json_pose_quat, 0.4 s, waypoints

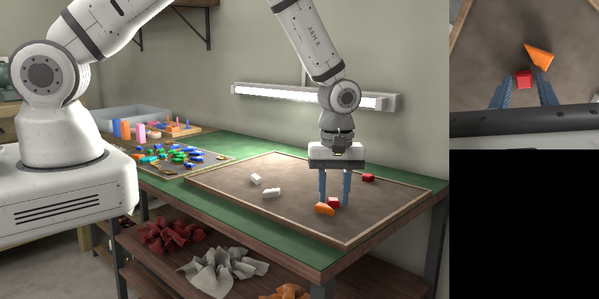R 552 -234 29, 0 0 -100, -75 67 0, 36. Base. Camera -53 -733 355, 53 81 -27, 83 -55 -3
{"arm": {"position": [0.552, -0.234, 0.029], "rotation": [0.001, -0.409, 0.913, -0.002], "gripper": 0.036}, "base": [0.000, 0.000, 0.000]}

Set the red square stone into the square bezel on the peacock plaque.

{"arm": {"position": [0.552, -0.234, 0.030], "gripper": 0.013}}
